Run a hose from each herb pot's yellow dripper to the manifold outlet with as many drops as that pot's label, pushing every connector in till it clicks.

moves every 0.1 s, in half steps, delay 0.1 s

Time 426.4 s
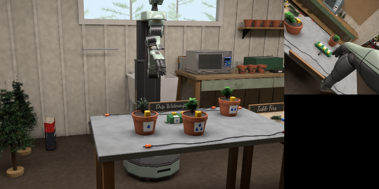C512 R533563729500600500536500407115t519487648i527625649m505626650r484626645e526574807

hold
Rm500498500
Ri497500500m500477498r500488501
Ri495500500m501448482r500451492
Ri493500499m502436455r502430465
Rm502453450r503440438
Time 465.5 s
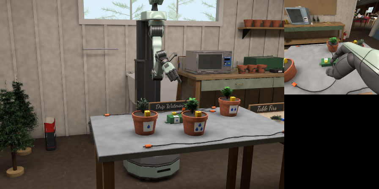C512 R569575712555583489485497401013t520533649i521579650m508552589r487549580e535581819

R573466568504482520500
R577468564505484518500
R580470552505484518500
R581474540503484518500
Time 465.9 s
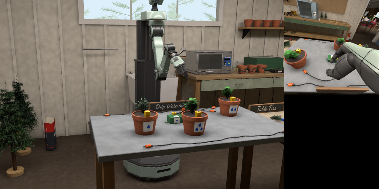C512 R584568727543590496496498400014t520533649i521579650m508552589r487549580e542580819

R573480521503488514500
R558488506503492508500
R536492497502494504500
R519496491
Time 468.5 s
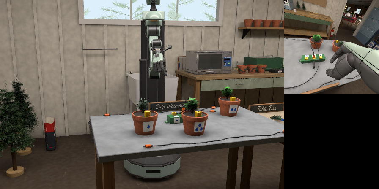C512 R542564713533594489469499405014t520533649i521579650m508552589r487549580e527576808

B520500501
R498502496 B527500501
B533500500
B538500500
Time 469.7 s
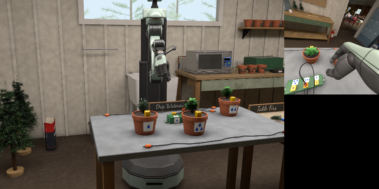C512 R542564657532594489469499405014t520533649i521579650m508552589r487549580e528576755

B564500500
B563500500
B562500501
B560500501
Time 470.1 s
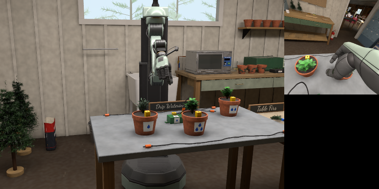C512 R543564629532594489469499405014t520533649i521579650m508552589r487549580e528576727

B557500501
B554500500
B550500500
B546500500
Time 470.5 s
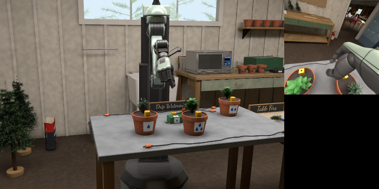C512 R543564604532594489469499405014t520533649i521579650m508552589r487549580e529576702

B541500500
B535500500
B529500500
B523500500
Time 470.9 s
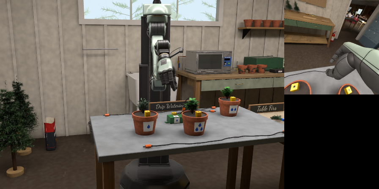C512 R544565587532594489469499405014t520533649i521579650m508552589r487549580e529576683

B517500500
B510500500
hold
hold
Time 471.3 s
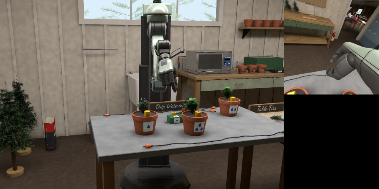C512 R544564581532594489469499405014t520533649i521579650m508552589r487549580e529576675

hold
R500496500
R500486498e500484500
R500470498e500468500
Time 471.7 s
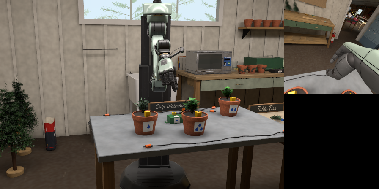C512 R544564581532594489469499405014t520533649i521579650m508552589r487549580e529576675

R500456500e500458498
R500448502e500456494
R500450502e500456494
R500458500e500458498
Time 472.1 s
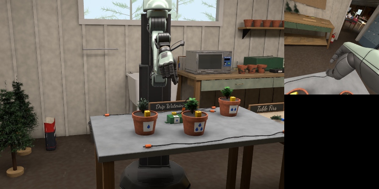C512 R544553581532594489469499405014t520533649i521579650m508552589r487549580e529567674

R500462500e500460502
R500460500e500458500
R500460500e500460500
R500460500e500460500
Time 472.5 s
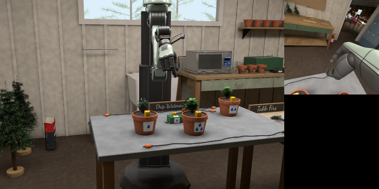C512 R544544581532594489469499405014t520533649i521579650m508552589r487549580e529558674

R500462500e500460502
R500462500e500460502
R500468500e500462506
R500480500e499472508
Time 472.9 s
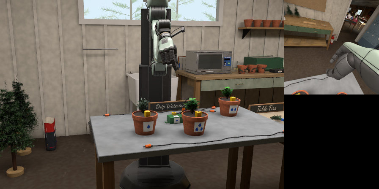C512 R544536581532594489469499405014t520533649i521579650m508552589r487549580e529549674

hold
hold
hold
R500498500
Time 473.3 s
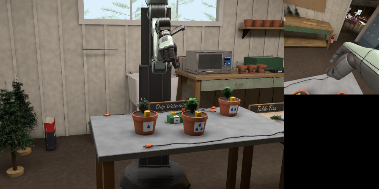C512 R544535581532594489469499405014t520533649i521579650m508552589r487549580e529546676

hold
R502498502500498500500
R510502505500494502500
R519508507500488504500
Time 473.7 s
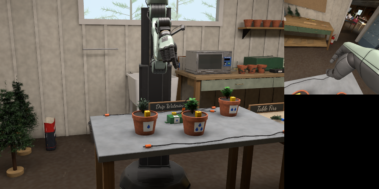C512 R544534581532594489470499404014t520533649i521579650m508552589r487549580e529546675

R533516513500478504500
R545520517498472506500
R552522524495468508500
R554522526496464506500
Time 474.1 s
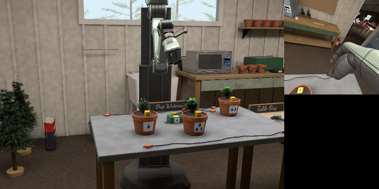C512 R552538585530595493488497401014t520533649i521579650m508552589r487549580e530547678

R554524528496462506500
R552526530496464506500
R552526532494464504500
R551526536494464504500
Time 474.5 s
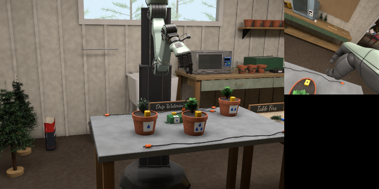C512 R564544591526597498516493401014t520533649i521579650m508552589r487549580e532550683

R551526538494464504500
R551526538494464504500
R549528540494464504500
R547528542492464503500
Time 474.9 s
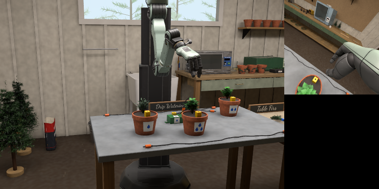C512 R575550600523597499542489410014t520533649i521579650m508552589r487549580e534553690

R547528544492464503500
R547528546492464501500
R547530548492462501500
R545530547492464501500
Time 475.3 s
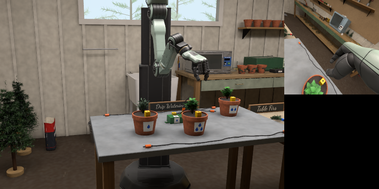C512 R585556610521598499566485426014t520533649i521579650m508552589r487549580e534555697

R544528549492464499500
R542528551492464499500
R540530553492464499500
R540530553490464499500
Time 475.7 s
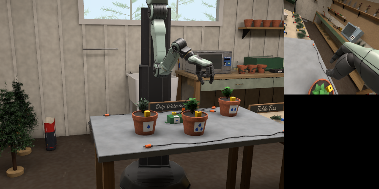C512 R595563621520598498584482448014t520533649i521579650m508552589r487549580e534556703

R540530555490464499500
R538530557490464497500
R536532559490464497500
R536530559490466497500
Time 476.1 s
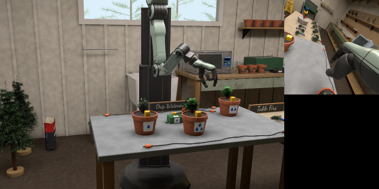C512 R603569633522597495594478475014t520533649i521579650m508552589r487549580e534558710

R534530559490466495500
R532530561490464495500
R531532565488464495500
R529530564488466493500
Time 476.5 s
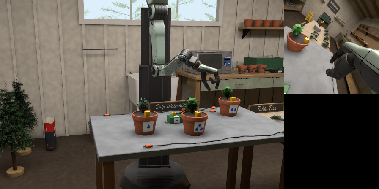C512 R611576646526596493597475503014t520533649i521579650m508552589r487549580e532559716

R527530564488466493500
R525530564488466493500
R525532566490466493500
R523530566489464491500
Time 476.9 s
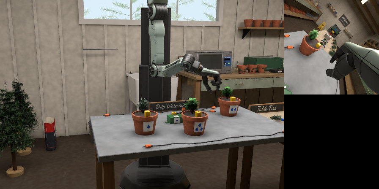C512 R617583661532594491591472530014t520533649i521579650m508552589r487549580e530559722

R521530568489464491500
R519530568489466491500
R517530567489468489500
R515530567489466489500
